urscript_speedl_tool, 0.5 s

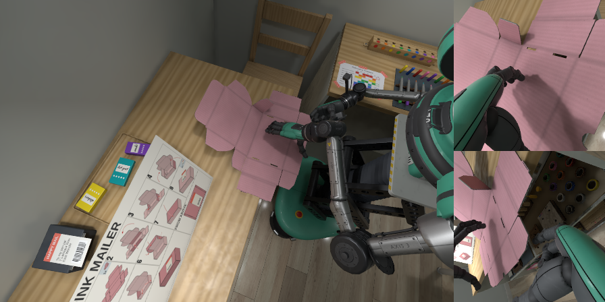R 402 760 438, -51 -12 -85, -67 68 30, 72, tips 15 -12 123, 15 105 123, 6 43 75, -10 40 66, -22 39 60. L 250 735 330, -4 98 -22, 63 -14 -76, 96, tips 15 36 106, 26 -122 112, 4 -131 108, -13 -131 105, -31 -124 85. Base. Camera 1570, 2 93 37, 100 -2 0

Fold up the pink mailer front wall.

speedl(in_tool([-0.045, -0.006, 0.186, 0.00, 0.17, -0.17]), a=5) # right
rq_move(65) # right
set_thumb([0.000, 0.000, 0.000]) # right
set_index([0.000, 0.000, 0.000]) # right
set_middle([0.000, 0.000, 0.000]) # right
set_ring([0.000, 0.000, 0.000]) # right
set_little([0.000, 0.000, 0.000]) # right
speedl(in_tool([0.005, 0.009, 0.046, -0.25, 0.24, -0.37]), a=5) # left
rq_move(0) # left
set_thumb([0.000, 0.000, 0.000]) # left
set_index([-0.003, -0.003, -0.001]) # left
set_middle([0.000, 0.000, 0.000]) # left
set_ring([0.000, 0.000, 0.000]) # left
set_little([0.000, 0.000, 0.000]) # left
set_base([0.000, 0.000, 0.000])
